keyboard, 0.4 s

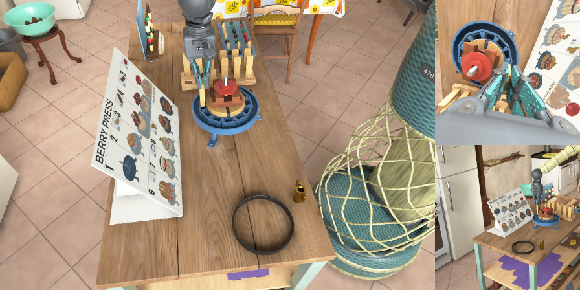R -52 528 683, 0 100 0, -99 0 -11, 8. Base. Camera 726, -1 77 64, 100 1 0

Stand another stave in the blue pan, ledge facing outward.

> f8 w1 x8
